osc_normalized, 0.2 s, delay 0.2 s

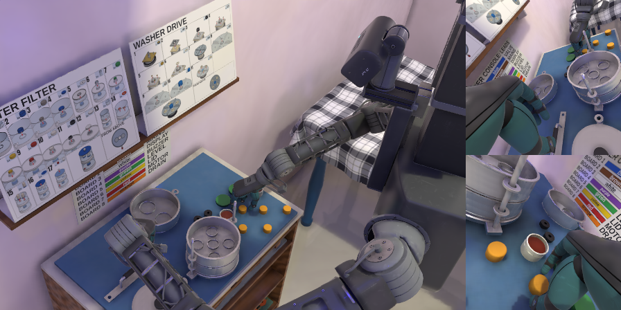R 477 -216 34, 2 0 -100, 89 45 2, 22, tips 15 21 124, 15 73 125, 6 43 74, -10 40 66. L 602 212 246, 0 0 -100, -29 96 0, 26, tips 15 -26 124, 21 -67 126, 4 -67 125, -13 -68 121. Base. Camera 156 933 1390, 23 -69 -68, -93 -37 7

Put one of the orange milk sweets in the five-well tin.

[0.000, 0.000, 0.000, 0.000, 0.000, 0.000, 0.72, 0.001, 0.010, 0.000, 0.001, -0.020, 0.000, 0.000, 0.000, 0.000, 0.000, 0.000, 0.000, 0.000, 0.000, 0.000, 0.000, 0.000, 0.000, 0.45, 0.000, 0.000, 0.000, 0.000, 0.000, 0.000, 0.000, 0.000, 0.000, 0.000, 0.000, 0.000, 0.000, 0.000, 0.000]
